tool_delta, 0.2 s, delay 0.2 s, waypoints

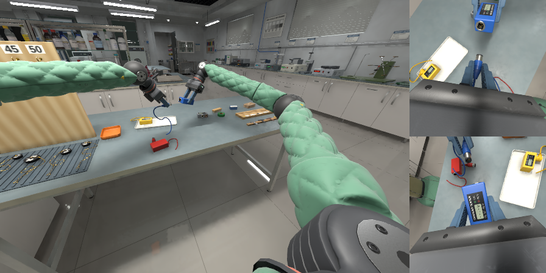R -106 235 803, -50 76 -42, -67 -3 74, 45. L -205 223 705, 31 76 57, 66 26 -70, 18. Camera 419, 0 52 86, 100 0 0

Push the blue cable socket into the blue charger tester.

R506500507506490531490 L529473524508497547482
